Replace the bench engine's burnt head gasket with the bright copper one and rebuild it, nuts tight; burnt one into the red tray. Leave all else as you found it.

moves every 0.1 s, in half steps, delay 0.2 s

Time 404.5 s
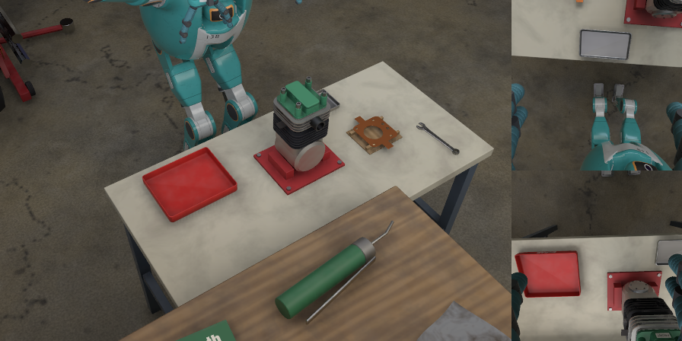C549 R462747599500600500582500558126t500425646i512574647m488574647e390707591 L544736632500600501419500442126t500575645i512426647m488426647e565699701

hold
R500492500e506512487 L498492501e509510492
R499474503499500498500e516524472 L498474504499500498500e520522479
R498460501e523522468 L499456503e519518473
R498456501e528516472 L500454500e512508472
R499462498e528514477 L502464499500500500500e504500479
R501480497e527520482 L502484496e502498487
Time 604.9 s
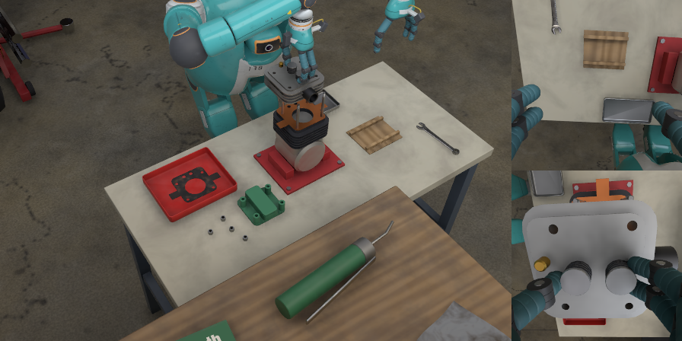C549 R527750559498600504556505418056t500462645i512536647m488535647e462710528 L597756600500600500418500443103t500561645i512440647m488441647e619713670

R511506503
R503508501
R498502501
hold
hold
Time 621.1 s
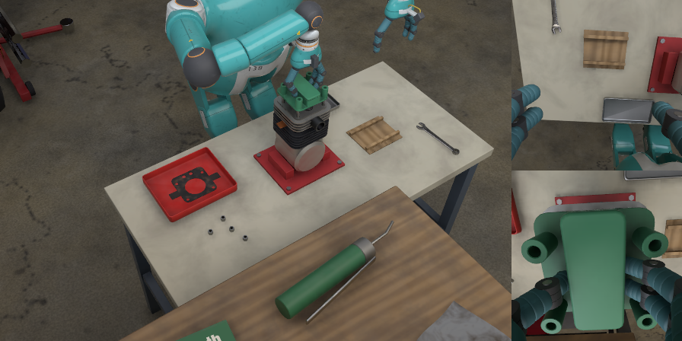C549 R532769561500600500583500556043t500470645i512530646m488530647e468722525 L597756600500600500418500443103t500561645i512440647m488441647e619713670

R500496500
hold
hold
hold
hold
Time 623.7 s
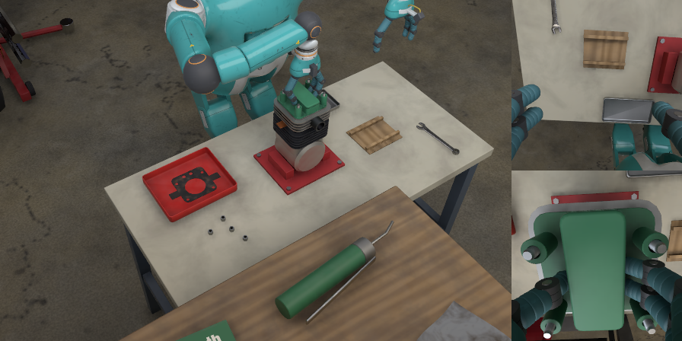C549 R532776562501600500583499556042t500470645i512529646m488529646e467726524 L597756600500600500418500443103t500561645i512440647m488441647e619713670

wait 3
R500500500t500509498i500493499m500493499
Rt500501500i500499500m500499500
Rt500499500i500501500m500501500
Rt500498500i500503500m500503500
Rt500497500i500504500m500504500
Rt500493500i500507500m500507500
hold
Ri500504500
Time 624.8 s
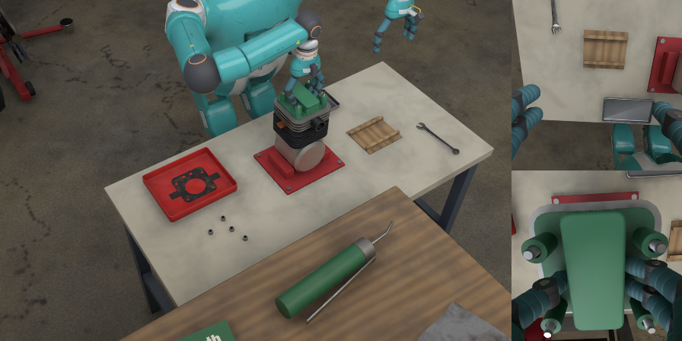C549 R532776561500600500583500556048t500467646i512532647m488532647e467726524 L597756600500600500418500443103t500561645i512440647m488441647e619713670

hold
hold
R500494500
R500484500
R500470500
R500458500
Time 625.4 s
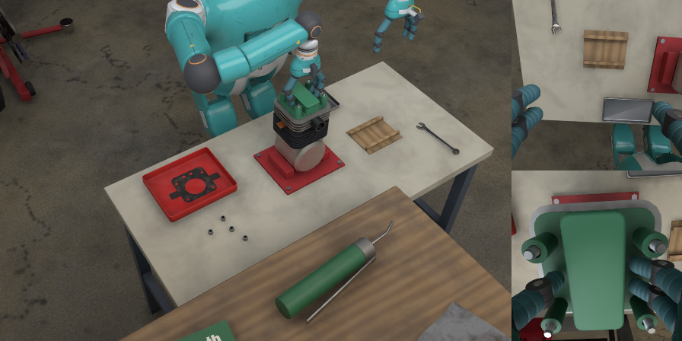C549 R532775562500600500583500556060t500461646i512538646m488538647e468726524 L597756600500600500418500443103t500561645i512440647m488441647e619713670

R500454500
R500458500
R500470500
R500484500
R500496500
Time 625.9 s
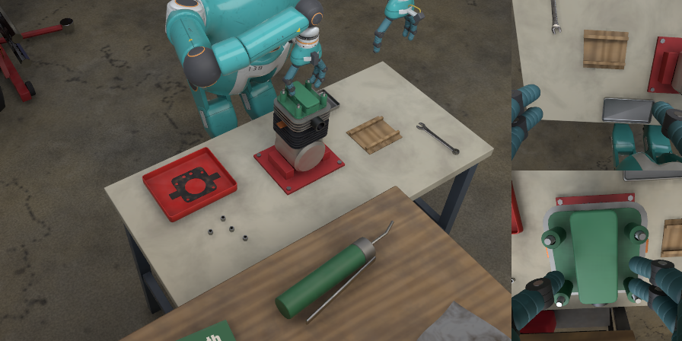C549 R532765562500600500583500556060t500461646i512538646m488538647e468721525 L597756600500600500418500443103t500561645i512440647m488441647e619713670

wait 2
Lm500499500
Lt500504500i500496500m500496500
Lt500508501i500491500m500491500
Lt500511501i500488500m500490501
Lt500511500i500490500m500491500
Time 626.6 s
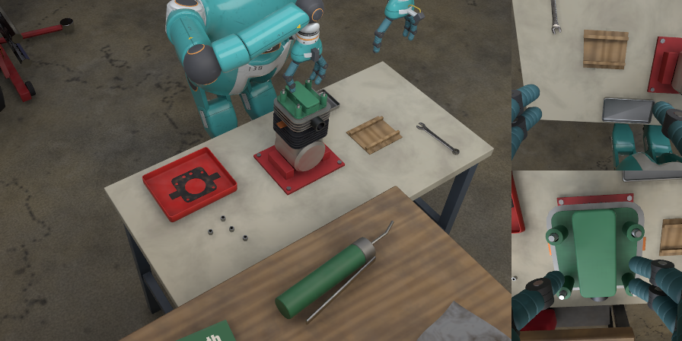C549 R532763561500600500583500556060t500461646i512538646m488538647e468720526 L597756600500600500418500443107t500563645i512439647m488439647e619713670

Li500494500m500493500
hold
hold
hold
R490494490t500508500i500493500m500492500 Lt500492500i500508500m500508500
R476490474t500512500i500488500m500488500 L500498500t500488500i500512500m500513500
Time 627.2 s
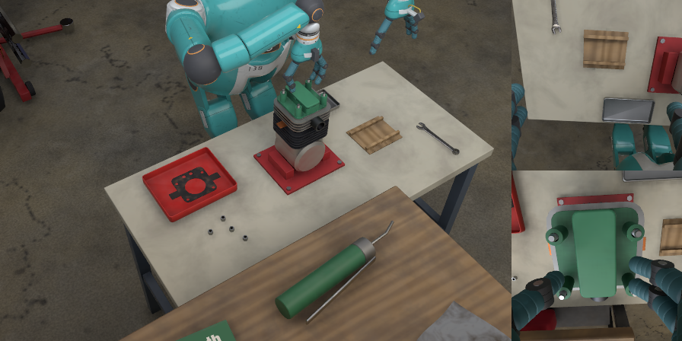C549 R532764561500600500583500556060t500461646i512538646m488538647e468720526 L597756600500600500418500443126t500575646i512426647m488426647e619713670

R454492452t500512500i500488500m500488500 Lt500489500i500511500
R434498434t500511500i500488500m500488500 Lt500491499i500510499m500510499
R417500416501500502500t500505499i500497499m500496499e393504490 Lt500493499i500510499m500510499
R408504408t500503500i500498500m500497500 Lt500494500i500511500m500511500
R407516406t500504499i500497499m500497499 Lt500494500i500512500m500512500
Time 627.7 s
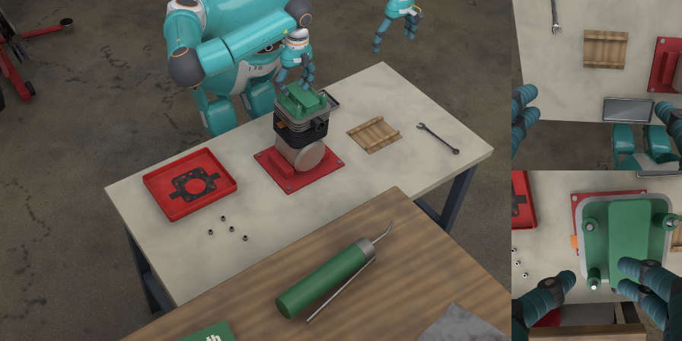C549 R523762552501600500583499556035t500473646i512526647m488526647e456721523 L597756600500600500418500443107t500563646i512439647m488439647e619713670

R412532410t500509497i500493498m500493498 Lt500493500i500512497m500512497
R421558419t500501500i500499500m500499500 Lt500492500i500512494m500512494
R429582428t500505498i500496499m500496499 Lt500492500i500513487m500513487
R439600438t500497502i500501502m500502502e430524519 Lt500492499i500512487m500512487
R446608446t500501500i500499500m500499500e445524517 Lt500491495i500511490m500511490
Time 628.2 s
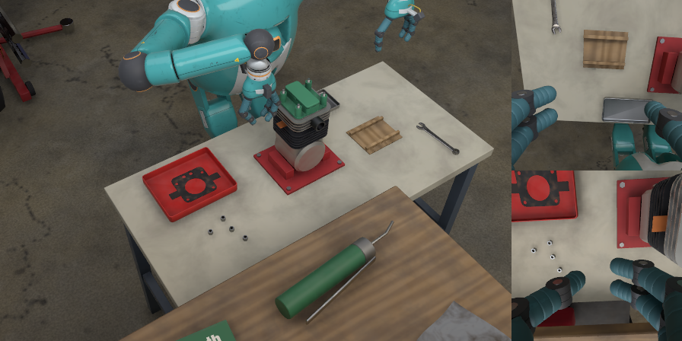C549 R498772526500600501583499556022t500481644i512520645m488520646e422727525 L597756600500600500418500443075t500552646i512459643m488459643e619713670

R450612448t500496502i500501501m500502501e460526514 Lt500491492i500510495m500510495
R451616450t500498501e469528511 Lt500490488i500503498m500502498
R453614451 Lt500488488i500504500m500504500
R455614454 Lt500490491m500503500
R463606464 Lt500492496i500503500m500503500
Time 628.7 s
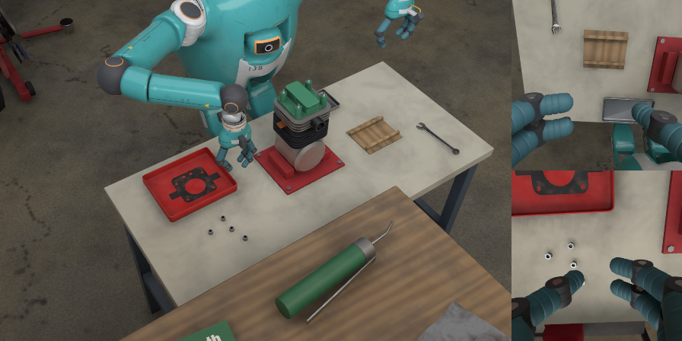C549 R485798513500600501583500557024t500479645i512520646m488520646e412733529 L597756600500600500418500443048t500539638i512474631m488473631e619713670

R472594472 Lt500494499
R483570482 Lt500503503i500504499m500503499
R490546490 Lt500498500i500500499m500501500
R498522497
Li500499500m500499500
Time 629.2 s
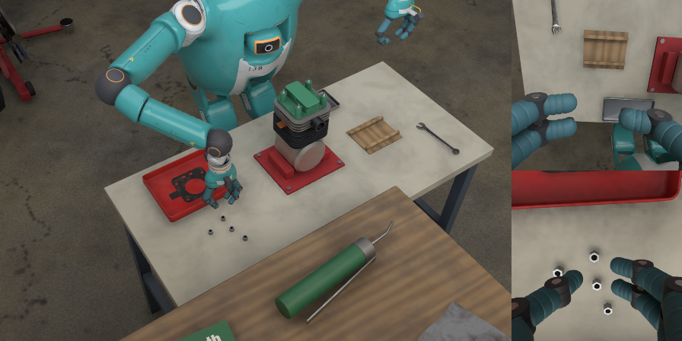C549 R476825504500600501583500557025t500478646i512521646m488521647e410742529 L597756600500600500418500443034t500527630i512476631m488476631e619713670

Lt500498499
hold
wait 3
L499500498
hold
hold
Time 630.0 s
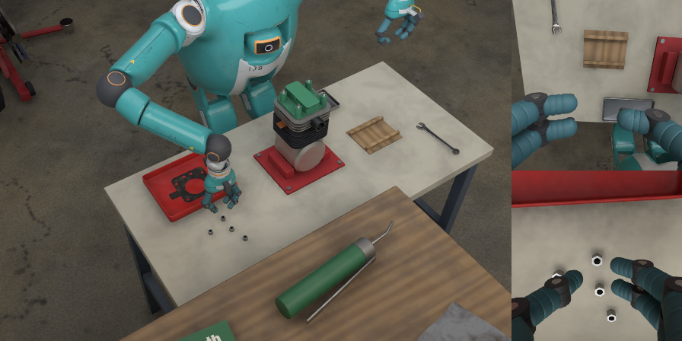C549 R475827503500600500582500557025t500478646i512521646m488521647e410743529 L597756600500600500418500443032t500525629i512476630m488476630e619713669

hold
R499514498500504500500
R499528498500506500500
R500538500502508499500
R500540500502508499500
R500538500
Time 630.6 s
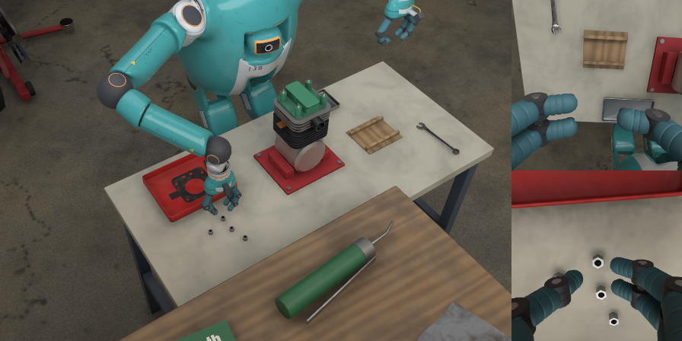C549 R475830503500600500584500555025t500478646i512521646m488521647e411744529 L597756599500600500418500443032t500525629i512476630m488476630e619713669

R500530500t500504500i500496500m500496500
R500522500t500505500m500495500
R500516500t500505500i500495500m500495500
Rt500505500i500495500m500495500
Rt500505500i500495500m500495500
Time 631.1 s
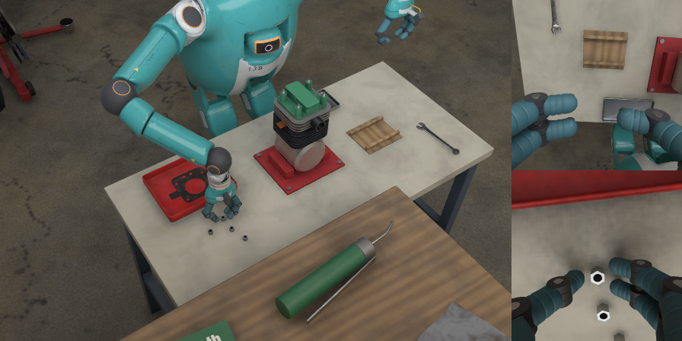C549 R475839503500600501586499552020t500481646i512518646m488519647e412749528 L597756599500600500418500443032t500525629i512476630m488476630e619713669

Rt500505500i500495500m500495500
Rt500505500i500495500m500495500
Rt500505500i500495500m500495500
Rt500505500i500495500m500495500
R500500500t500500499i500495500m500499500
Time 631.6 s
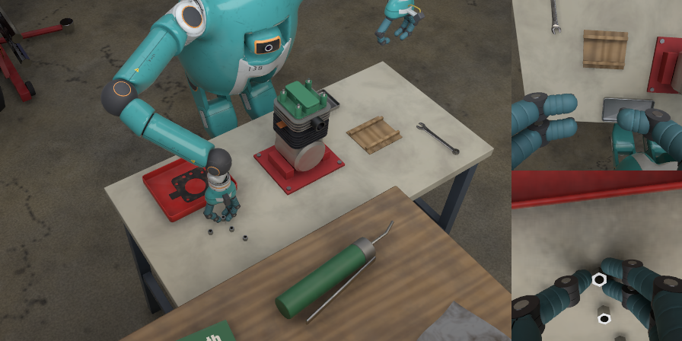C549 R475840503500600501586499552007t500487646i512512647m488512647e412749528 L597756599500600500418500443032t500525629i512476630m488476630e619713669

R501490502500498500500i500494500
R501472502500494500500t500505498i500498498m500496498
R504446502500478500500t500509497i500497498m500494498e494468501 L500500500
R508426507500460500500e498458501
R517402513500440500500i500496498
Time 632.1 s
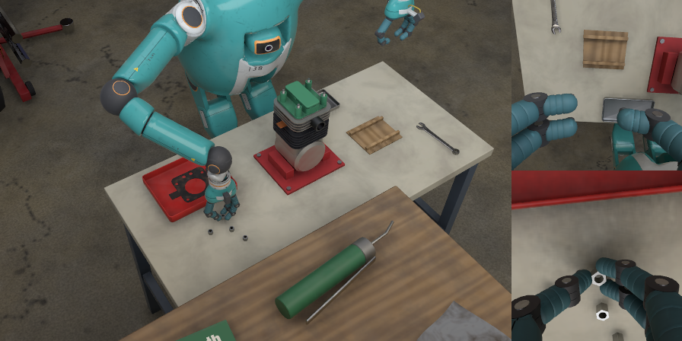C549 R475837503500600501585499553004t500488645i512507647m488510647e412748528 L597756599500600500418500443032t500525629i512476630m488476630e619713669

R524380518500424500500t500506498m500494498
R533376529501416502500i500495498
R544374537503416501500t500507497i500494497m500493497
R552378542502416499500t500508497m500492497
R555380544502414499500
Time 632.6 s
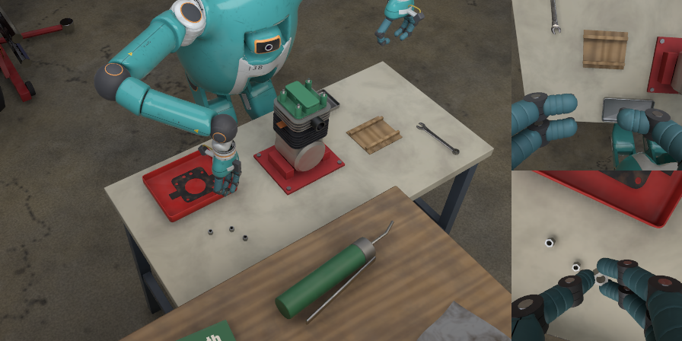C549 R481810507500600500542500591002t500490645i512508647m488509647e411736529 L597756599500600500418500443032t500525629i512476630m488476630e619712669

R555384544500414500500
R559386547500416500500e559468482
R565392553501414502500
R573402559501410502500
R585426569502408499500e598472485
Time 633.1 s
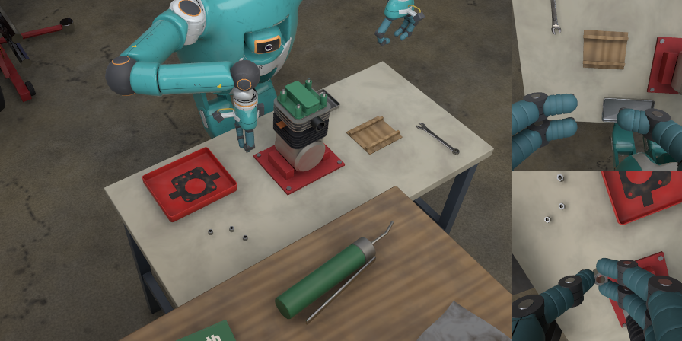C549 R497775521500600500458500591001t500490646i512508646m488509647e426727524 L597756599500600500418500443032t500525629i512476630m488476630e619713669

R596456579502408499500e606470492
R596478579502416499500e609480497
R589494571502428499500e602496501
R568506553502446499500e578504504
R546506536499466498500e551502505
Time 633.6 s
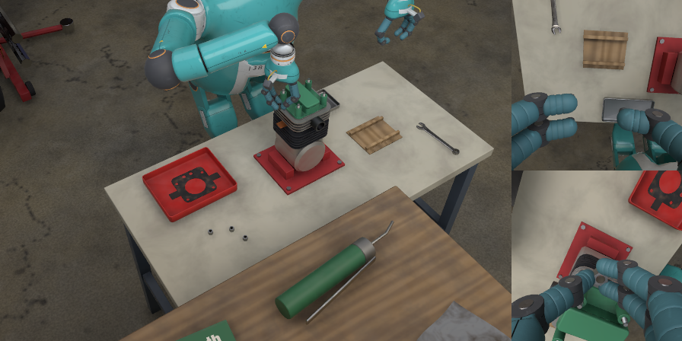C549 R518760538500600501407499538001t500490646i512508646m488509647e448722523 L597756599500600500418500443032t500525629i512476630m488476630e619712669

R523516519499482498500
R508520507
R500514500
R498506501502500499500
hold
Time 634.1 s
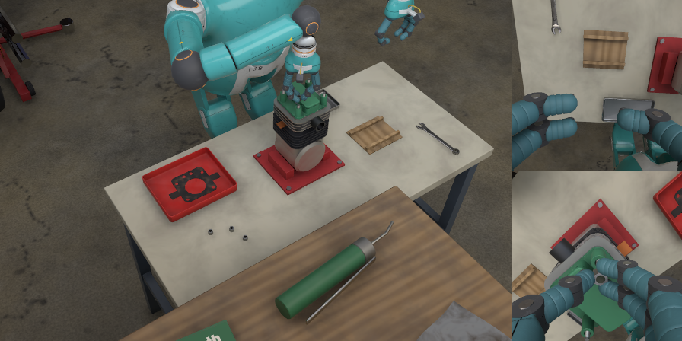C549 R529763547500600500400500509001t500490646i512508646m488509647e461723523 L597756599500600500418500443032t500525629i512476630m488476630e619713669

R500500500
hold
R502504499
R502508499
R503510501
R501510502
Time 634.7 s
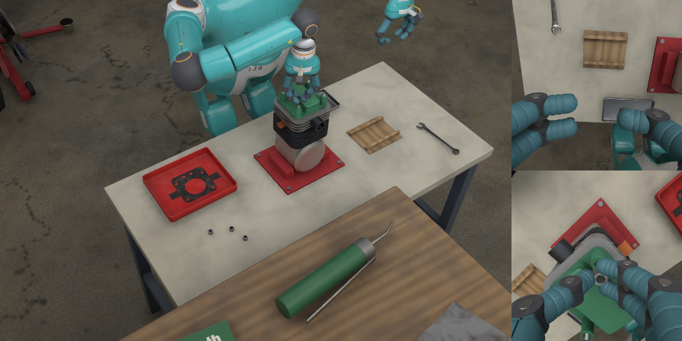C549 R529764547500600501400500509001t500490646i512508646m488509647e460724523 L597756599500600500418500443032t500525629i512476630m488476630e619713669

R500512500
R500512500
R500510500
R500510500
R500510500
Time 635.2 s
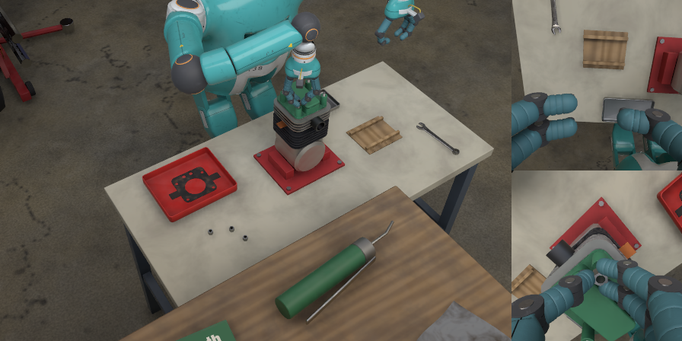C549 R529767547500600501400500509001t500490646i512508646m488509647e460726523 L597756599500600500418500443032t500525629i512476630m488476630e619713669

R500510500
R500500500
hold
hold
hold
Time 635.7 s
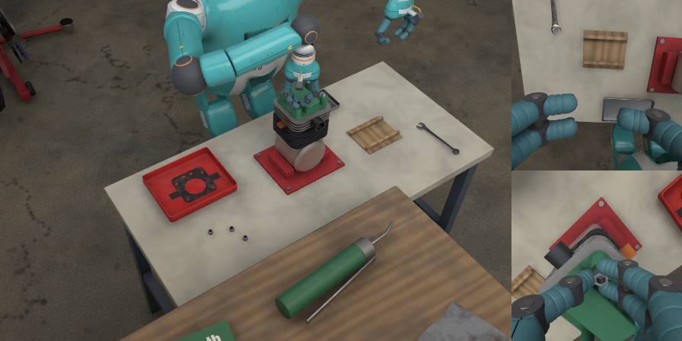C549 R529768547500600501400500509001t500491645i512508646m488509647e460726523 L597756599500600500418500443032t500525629i512476630m488476630e619713669

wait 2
R502500499498546501500
R501500497498592501500
R501500497500610500500e495482503
R499500498500612500500
R499500498500612500500
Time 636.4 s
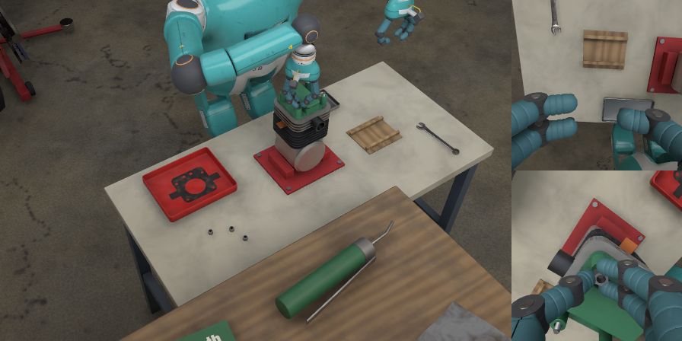C549 R529768547500600500408500540001t500491645i512508646m488509647e460725523 L597756599500600500418500443032t500525629i512476630m488476630e619713669

R499500498500612500500
R497500499500612500500e493480504
R497500499500612500500
R498500501500612500500t500508496i500495499m500492496
R498500501500612500500
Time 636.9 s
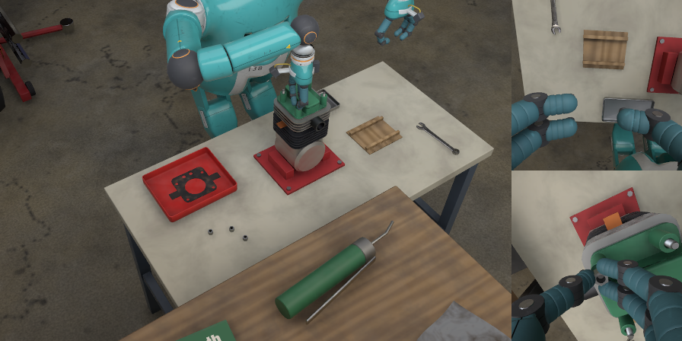C549 R528768546500600501487499599001t500491646i512508646m488509647e458721523 L597756599500600500418500443032t500525629i512476630m488476630e619713669

R499500503500612500500e496482505
R499500503500614500500
R499500503500612500500
R499500503501612502500e496480505
R499500503501612502500
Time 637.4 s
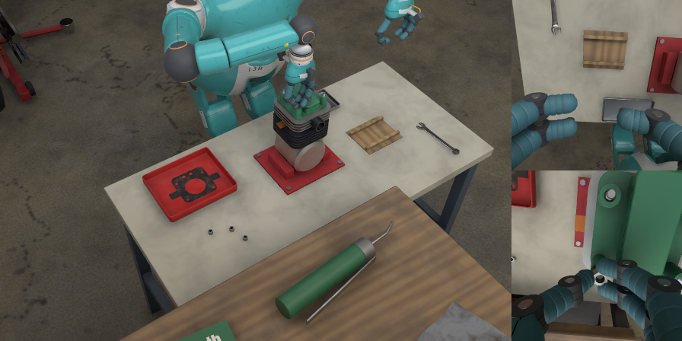C549 R528769547500600501579499561001t500490645i512508646m488508646e456717524 L597756599500600500418500443032t500525629i512476630m488476630e619713669

R502500503500612500500
R502500503498612501500e500480507
R502500503498612501500
R502500503500614500500
R504500502500612500500e500482507
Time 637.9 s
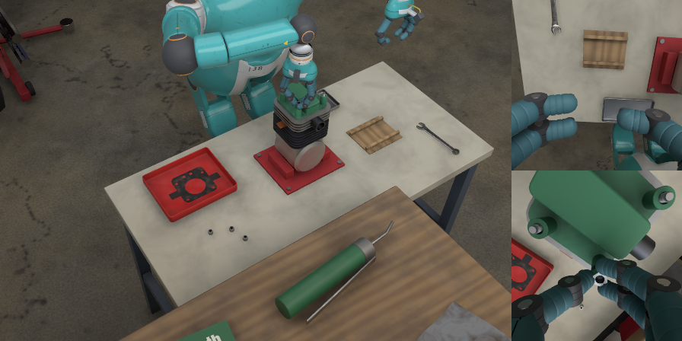C549 R528769548500600501593500464001t500490645i512507646m488508646e456712526 L597756599500600500418500443032t500525629i512476630m488476630e619713669

R504500502500612500500
R504500502500612500500e502476511
R505500501500612500500
R505500501500612500500
R505500501500612500500
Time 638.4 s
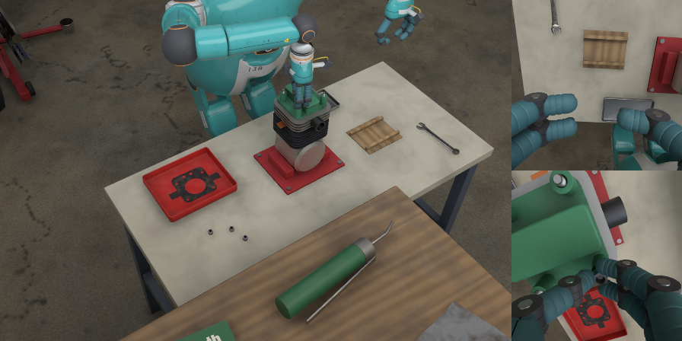C549 R528769548500600501506501400001t500490645i512508647m488508646e456706529 L597756599500600500418500443032t500525629i512476630m488476630e619713669

R504500500500604500500e503482510
R503500501500566500500
R503500501500526500500
hold
hold
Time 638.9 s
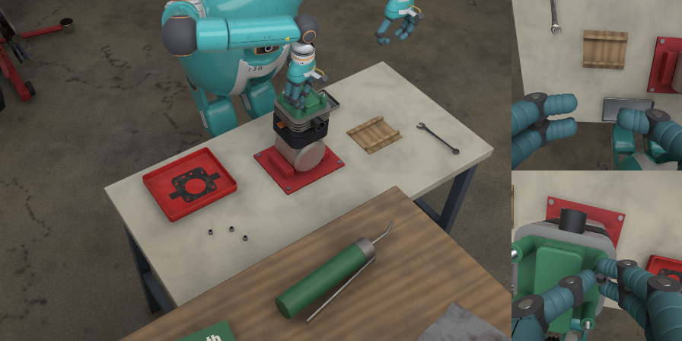C549 R529769548500600501433501426001t500491645i512508647m488509646e456703530 L597756599500600500418500443032t500525629i512476630m488476630e619713669

Rt500506498i500496498m500494498
R501500502500496500500t500502499i500498499m500498499
R501500502500494500500t500499500i500501500m500501500
R500500500500484500500t500498500i500502500m500502500
R500500500500446500500t500496500i500503500m500503500
R500502500500406500500t500495500i500504500m500504500e500514493
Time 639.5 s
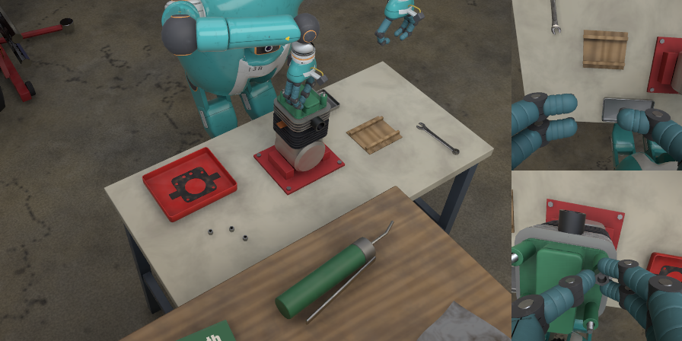C549 R529769548500600501432501426002t500490645i512509647m488510647e457702530 L597756599500600500418500443032t500525629i512476630m488476630e619713669

R500500500500386500500t500495500i500506500m500506500
R499500498500382500500t500496500m500506500
R499502498500382500500
R497500499500384500500i500501500m500501500e498518492
R497500499500384500500m500499500
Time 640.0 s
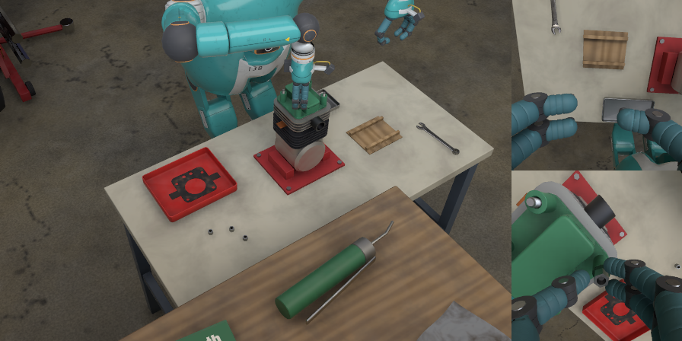C549 R529769548500600500517500401015t500484645i512516647m488517647e457708527 L597756599500600500418500443032t500525629i512476630m488476630e619713669

R496500498500382500500
R498500497500382500500e500518493
R499500498500382500500m500499500
R501500497500382500500
R499504498501384502500e503520494
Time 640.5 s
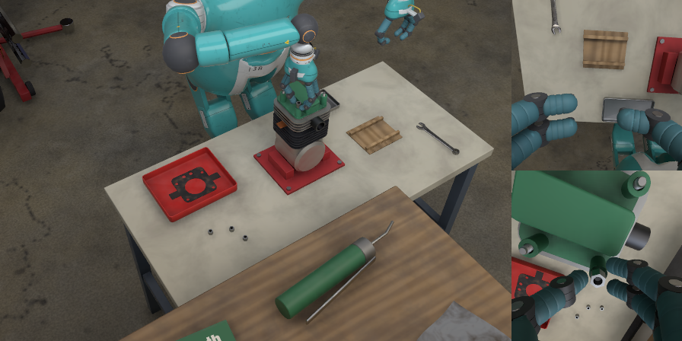C549 R528769548500600500591500458016t500483645i512517647m488517647e456712526 L597756599500600500418500443032t500525629i512476630m488476630e619713669

R501500497500384500500
R502500499500382500500e502512496
R501500497500382500500
R502498499500382500500
R502500499500382500500
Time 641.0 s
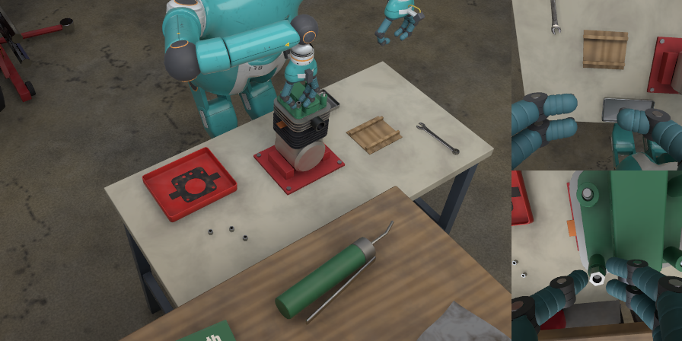C549 R528769547500600501579500561016t500483645i512517647m488516647e457717524 L597756599500600500418500443032t500525629i512476630m488476630e619713669

R502502499500382500500e505514497
R502502499500384500500
R502498499500384500500
R501500502500382500500e505516497
R501500502500382500500t500504500i500495500m500496500
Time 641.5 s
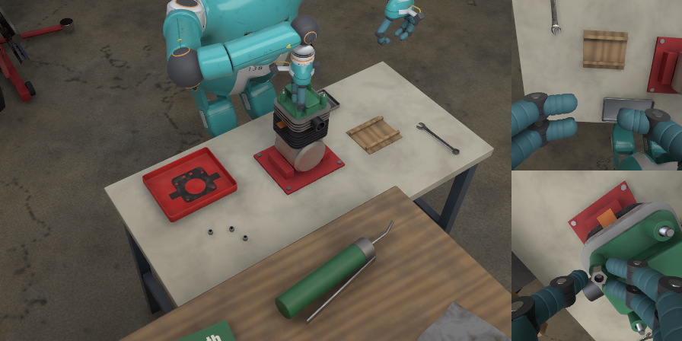C549 R529769547500600501483500599016t500483645i512517647m488516647e458722523 L597756599500600500418500443032t500525629i512476630m488476630e619713669

R501500502500384500500i500494500m500495500
R500500500500390500500t500504500i500494500m500495500e503512498
R500500500500430500500t500504501i500494500m500495500
Rt500504501i500494500m500499500
R500502500500508500500t500502499i500497499m500498499
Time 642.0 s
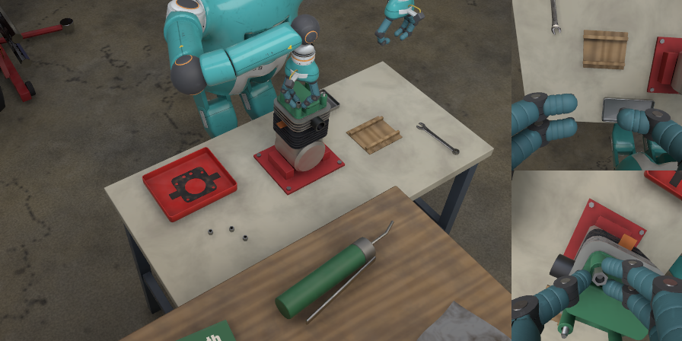C549 R529769547500600501406500534008t500487645i512512647m488512647e460726523 L597756599500600500418500443032t500525629i512476630m488476630e619713669

R500502500500528500500t500506496i500494497m500494497
R500502500500564500500t500509495i500493496m500492497
R500500500500596500500i500494497e494488501
R500498500500612500500t500509496i500494497m500492497
R498498501500616500500t500510496i500493497e493478504
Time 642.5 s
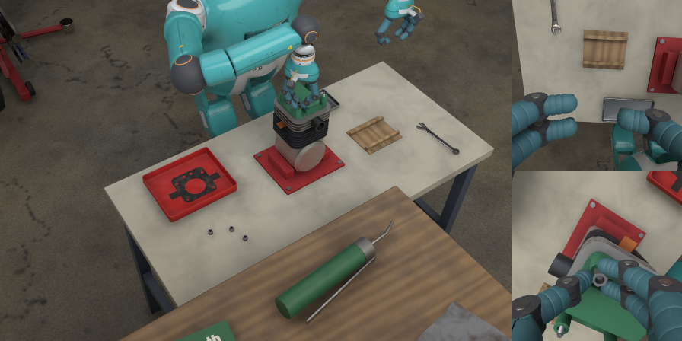C549 R529769547500600500411500546004t500489645i512509646m488511646e460726523 L597756599500600500418500443032t500525629i512476630m488476630e619713669

R498498501500616500500t500511495i500492497m500493497
R498498501500616500500m500493497
R499498503500616500500
R501498502500616500500t500511495e493480504
R501498502500614500500
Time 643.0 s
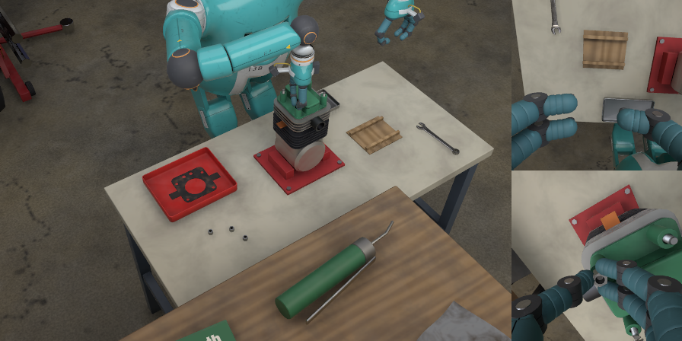C549 R528769547500600501495499600001t500490645i512507646m488508646e458721523 L597756599500600500418500443032t500525629i512476630m488476630e619713669

R501498502500616500500
R502498503500616500500e496482505
R502498503500616500500
R504498502500616500500
R504498502500616500500e499478505
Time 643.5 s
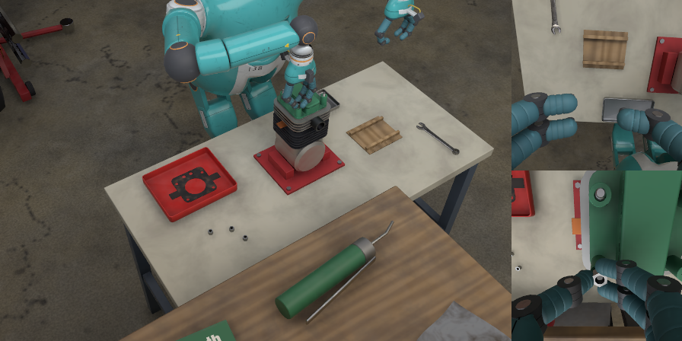C549 R528769547500600501590500543000t500490645i512507646m488508646e457716525 L597756599500600500418500443032t500525629i512476630m488476630e619712669

R504498502500616500500
R504498502498616501500
R505498501498616501500e502480508
R505498501499616498500
R504498500499616498500e499476510
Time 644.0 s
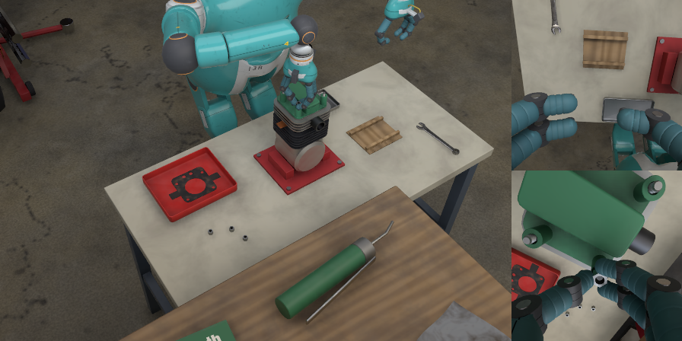C549 R528769548499600501587501450000t500490645i512507646m488508646e456712526 L597756599500600500418500443032t500525629i512476630m488476630e619713669

R504498500500616500500
R504498500500616500500
R504498500500616500500
R503498498498618501500e503474512
R503498498498608501500
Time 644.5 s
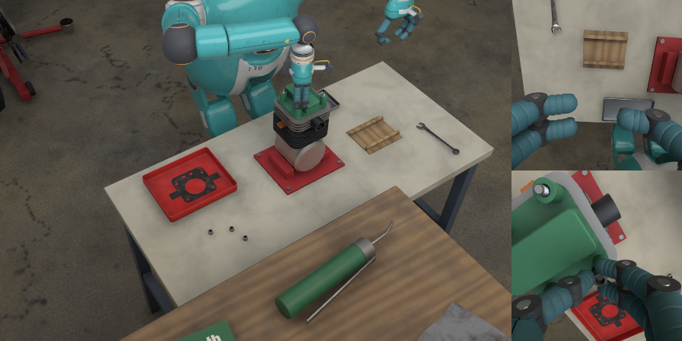C549 R528769548500600501499501400000t500490645i512507646m488508646e456707528 L597756599500600500418500443032t500525629i512476630m488476630e619713669

R502498499500568500500
R502498499500526500500t500510496i500495498m500494498
Rt500507496i500496498m500495498
R500498500500500500500
Rt500506497m500496498
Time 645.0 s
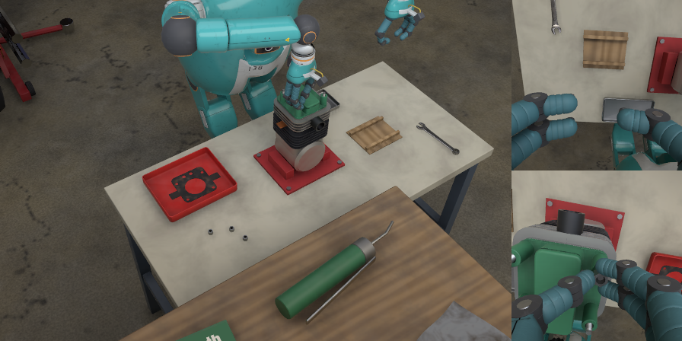C549 R529769548500600501432501427000t500490645i512507646m488508646e457703530 L597756599500600500418500443032t500525629i512476630m488476630e619713669

R500498500500498500500t500502499i500498499m500498499
Rt500499500i500501500m500501500
R500498500500496500500t500498500i500502500m500502500
R500500500500486500500t500497500i500503500m500503500
R500500500500448500500t500496500i500504500m500504500
R498500501500406500500t500495501i500507500m500505500e498516492
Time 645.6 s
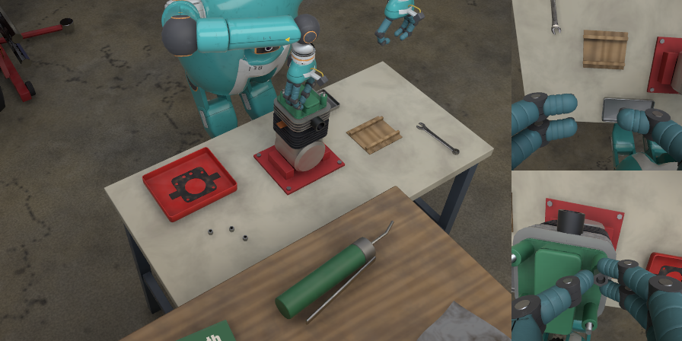C549 R529769548500600501433500426004t500489645i512509647m488510646e457703530 L597756599500600500418500443032t500525629i512476630m488476630e619713669

R497500499502388499500m500506500
R497500499502384499500i500504500
R499500498500382500500i500501500m500501500e500516493
R497502499500382500500
R498500501500382500500
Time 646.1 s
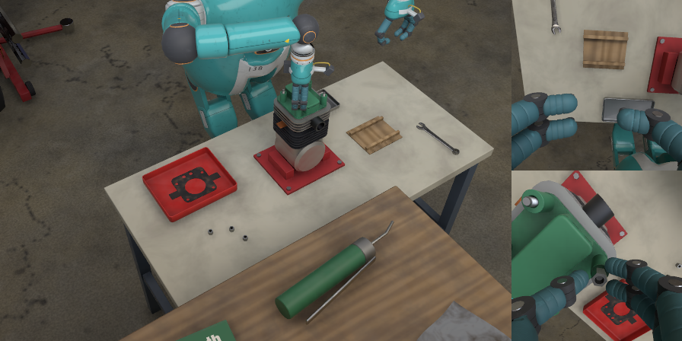C549 R529769548500600501505501400016t500484645i512516646m488517646e456708528 L597756599500600500418500443032t500525629i512476630m488476630e619713669

R499502498500382500500e500518493
R499500498502382499500
R499500498502382499500
R499500498500384500500e501516495
R501500497500384500500
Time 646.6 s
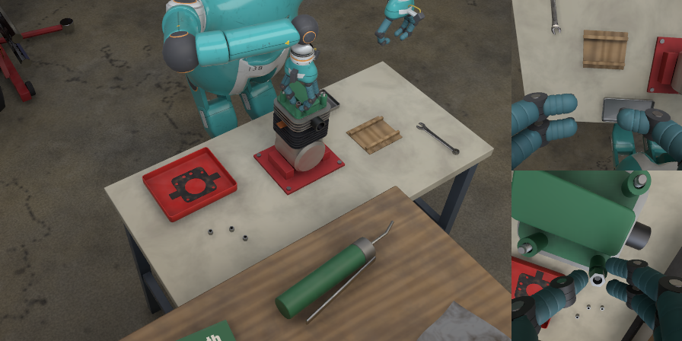C549 R528769548500600501591500458016t500483645i512516646m488516646e456712526 L597756599500600500418500443032t500525629i512476630m488476630e619713669

R501500497500382500500
R501500497500382500500
R502500499500382500500e502512496
R502500499502382499500
R502500499502382499500
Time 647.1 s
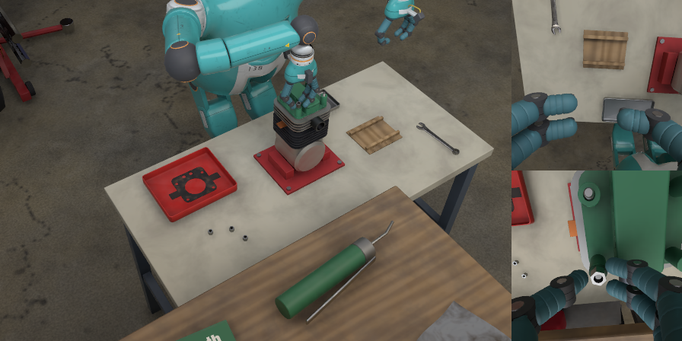C549 R528769547500600501572500569016t500483645i512516646m488516646e457718524 L597756599500600500418500443032t500525629i512476630m488476630e619713669

R502500499500382500500
R503500501499384498500e503510498
R503500501499384498500
R501500502500382500500
R501502502500382500500t500504500i500496500m500497500
